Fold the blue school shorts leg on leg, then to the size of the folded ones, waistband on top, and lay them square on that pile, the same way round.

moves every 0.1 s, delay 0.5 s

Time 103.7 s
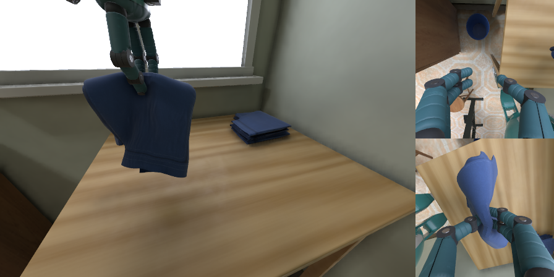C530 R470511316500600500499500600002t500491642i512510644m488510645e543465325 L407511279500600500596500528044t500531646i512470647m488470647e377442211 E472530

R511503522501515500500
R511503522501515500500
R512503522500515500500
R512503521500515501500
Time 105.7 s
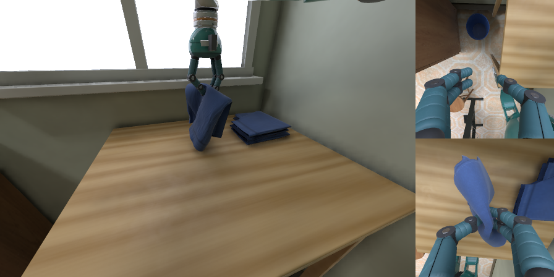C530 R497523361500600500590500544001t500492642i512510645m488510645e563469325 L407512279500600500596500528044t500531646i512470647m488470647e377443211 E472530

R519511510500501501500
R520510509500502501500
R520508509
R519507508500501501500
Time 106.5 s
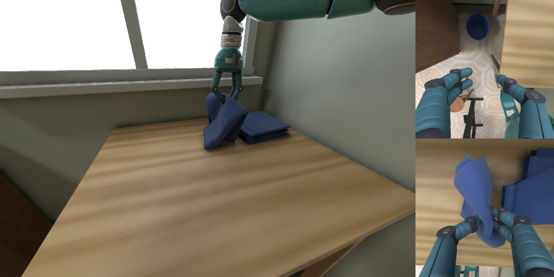C530 R514532370497600499594503535001t500492642i512510645m488510645e573473324 L407512279500600500596500528044t500531646i512470647m488470647e377443211 E472530

R518505508
R519503508500500501500
R519506507
R518505507500500501500
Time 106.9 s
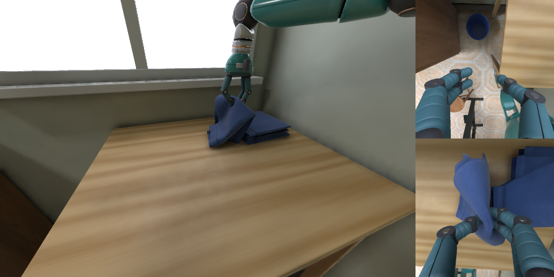C530 R522535374496600498594505535001t500492642i512510645m488510645e578474323 L407512279500600500596500528044t500531646i512470647m488470647e377443211 E472530

R518505507500500501500
R519506508
R518506508
R518505507
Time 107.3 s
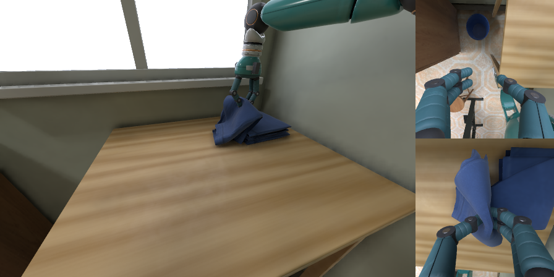C530 R530537377494600498594506535001t500492642i512510645m488510645e581474321 L407512279500600500596500528044t500531646i512470647m488470647e377443211 E472530

R518506507500500501500
R518506507
R518506507
R518506507500500500500
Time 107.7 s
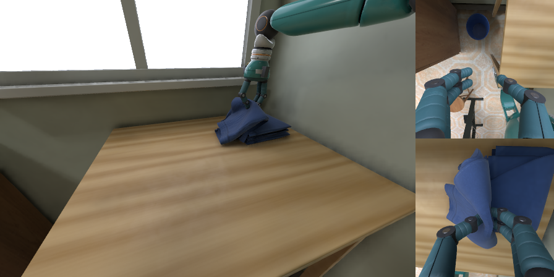C530 R538540380493600498594507535001t500492642i512510645m488510645e584475320 L407512279500600500596500528044t500531646i512470647m488470647e377443211 E472530

R516507507
R510504504
hold
hold
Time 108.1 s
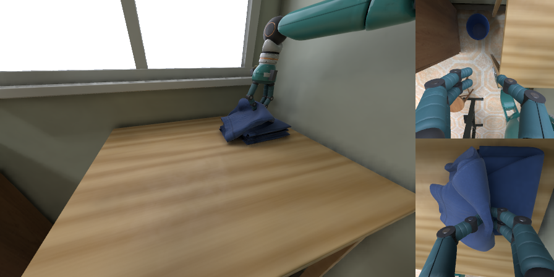C530 R547543384492600497593508535001t500492642i512510645m488510645e586476320 L407512279500600500596500528044t500531646i512470647m488470647e377443211 E472530

hold
hold
hold
hold
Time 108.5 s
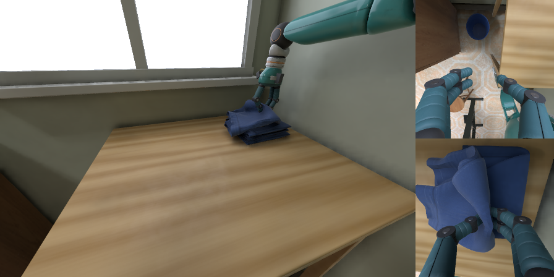C530 R552545386492600497593508535001t500492642i512510645m488510645e586477319 L407512279500600500596500528044t500531646i512470647m488470647e377443211 E472530

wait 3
R501501501
R503501502
R505502502499499501500
R507502502
R508503502
R510503503500499501500
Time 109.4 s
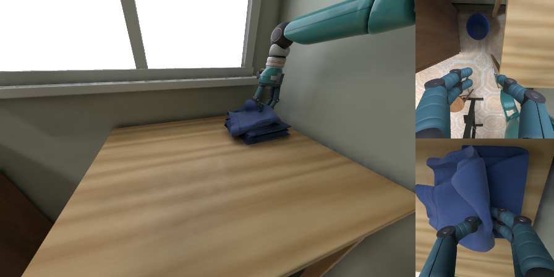C530 R552545386492600497593508535001t500492642i512510645m488510645e586477319 L407512279500600500596500528044t500531646i512470647m488470647e377443211 E472530

R511503504
R512504504500499501500
R511504503
R511504503
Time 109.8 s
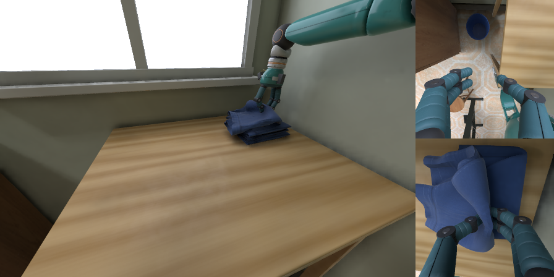C530 R554545386491600496593509535001t500492642i512510645m488510645e586477320 L407512279500600500596500528044t500531646i512470647m488470647e377443211 E472530

R509503503500499500500
R507502503500499501500
R506502502
R505502501
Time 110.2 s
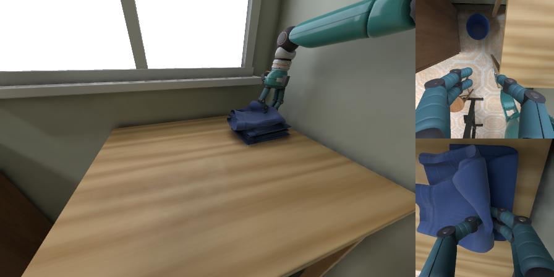C530 R559547388490599496592511536001t500492642i512510645m488510645e586478319 L407512279500600500596500528044t500531646i512470647m488470647e377443211 E472530

R502501501
hold
hold
hold
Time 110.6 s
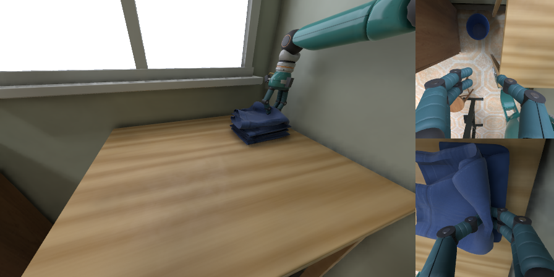C530 R563548389489599496592512537001t500492642i512510645m488510645e585479320 L407512279500600500596500528044t500531646i512470647m488470647e377443211 E472530

hold
hold
hold
hold
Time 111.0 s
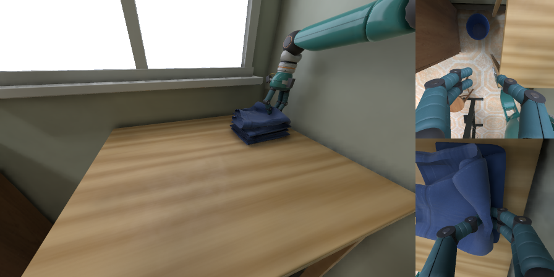C530 R564549389489599496592512537001t500492642i512510645m488510645e585479320 L407512279500600500596500528044t500531646i512470647m488470647e377443211 E472530

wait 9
R501500500t500524485i500479489m500479489
R502500501500500499500t500515492i500487494m500487494
R503500501t500499500i500500499m500500499
R502500501t500490503i500507501m500507501
R503499501501500499500t500486503i500511501m500511501
R502499501t500487503i500509501
R502500501500500499500t500489502i500509501m500508501
R502500501500500499500t500495500i500505500
R502499501m500503500
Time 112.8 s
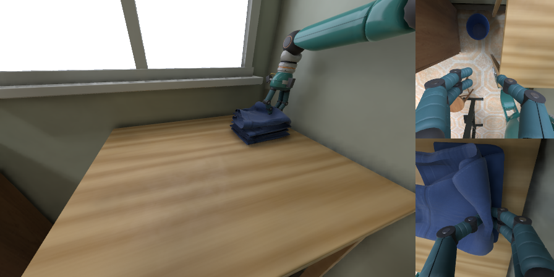C530 R565549390490599496592511537003t500491642i512511645m488511645e584479320 L407512279500600500596500528044t500531646i512470647m488470647e377443211 E472530

R503500501501500499500t500497500i500503500m500504500
R503500501t500498500
R502500501500500499500t500496500i500504500m500505500
R502499501500500498500m500503500
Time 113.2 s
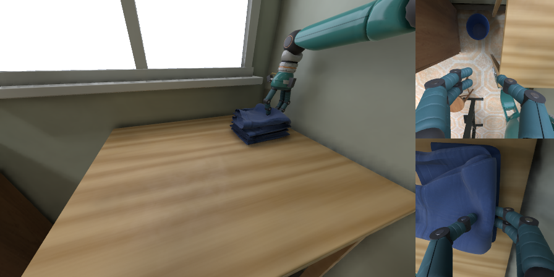C530 R566549390491600497592510537028t500477646i512521647m488521646e584479320 L407512279500600500596500528044t500531646i512470647m488470647e377443211 E472530

R502500501t500496500i500504500m500504500
R503500501i500503500
R502500501501500499500t500496500i500504500m500504500
R502499501i500504500
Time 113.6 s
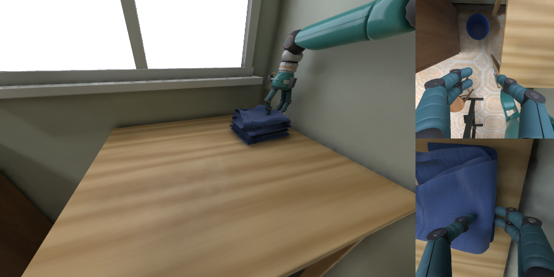C530 R567548391492600497592508538035t500473646i512525647m488526647e585479320 L407512279500600500596500528044t500531646i512470647m488470647e377443211 E472530

R502499501500500499500
R501496500500500499500
R500492500501500498500m500501500
R500487500
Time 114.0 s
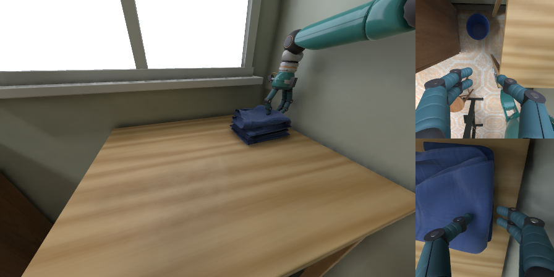C530 R568548391494600497592507538043t500469645i512529647m488530647e584479320 L407512279500600500596500528044t500531646i512470647m488470647e377443211 E472530

R499483499e505488500
R496480498
R495480498
R494481497
